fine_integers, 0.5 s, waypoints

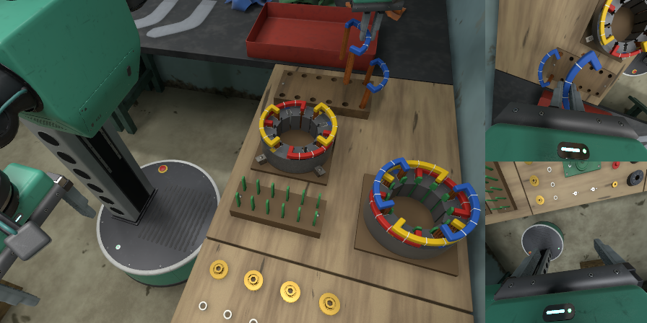R 372 -396 361, 0 0 -100, 0 -100 0, 110. L 708 333 256, 0 0 -100, -97 -24 0, 13. Base. Camera 679 -437 729, -26 53 -81, 94 32 -9
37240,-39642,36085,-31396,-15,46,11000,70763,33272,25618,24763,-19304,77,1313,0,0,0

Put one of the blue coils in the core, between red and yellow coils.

37246,-39660,36084,-31397,-15,22,11000,63123,24799,25696,30672,-6481,-8,0,0,-1,-1
